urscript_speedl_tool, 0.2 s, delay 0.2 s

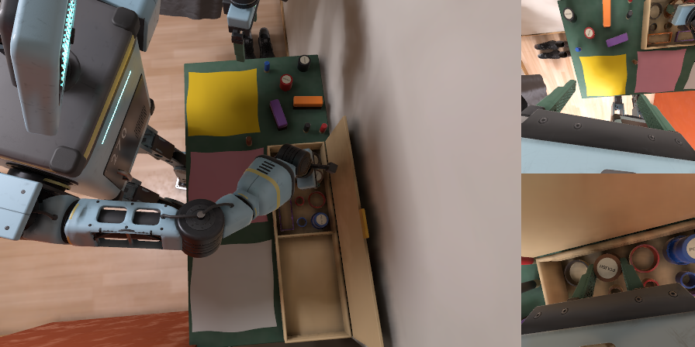R 173 988 264, 42 91 2, 6 -1 -100, 43. L -34 668 533, 0 100 0, -23 0 -97, 110. Base. Camera 1039, 0 96 27, 100 0 0

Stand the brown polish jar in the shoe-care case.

speedl(in_tool([-0.005, 0.000, 0.007, 0.00, 0.00, 0.00]), a=5) # right
rq_move(185) # right
speedl(in_tool([0.000, 0.000, 0.000, 0.00, 0.00, 0.00]), a=5) # left
rq_move(0) # left
set_base([0.000, 0.000, 0.00])
